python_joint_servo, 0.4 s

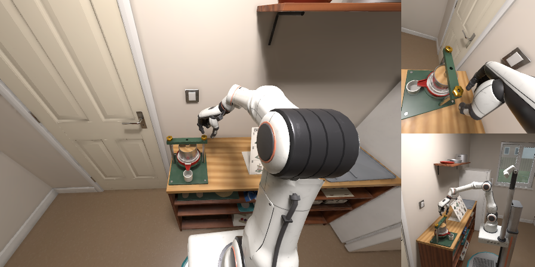R joints 6 10 102 22 60 -90, 629 56 250, -1 0 -100, 68 73 -1, 26, tips 21 33 176, 22 98 178, 9 62 105, -14 57 94, -30 55 85. Torso joints 519. Base. Camera 26 148 775, 75 -7 -65, -9 -100 0
arm.servo_j([0.113, 0.180, 1.775, 0.388, 1.043, -1.566])
arm.gripper.move(0.026)
arm.move_thumb(0.021, 0.033, 0.176)
arm.move_index(0.022, 0.098, 0.178)
arm.move_middle(0.009, 0.062, 0.105)
arm.move_ring(-0.014, 0.057, 0.094)
arm.move_little(-0.030, 0.055, 0.085)
torso.move(0.519)
base.move(0.000, 0.000, 0.000)

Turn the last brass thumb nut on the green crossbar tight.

arm.servo_j([0.018, 0.134, 1.833, 0.396, 0.958, -1.462])
arm.gripper.move(0.027)
arm.move_index(0.021, 0.100, 0.178)
base.move(0.000, 0.000, -0.001)
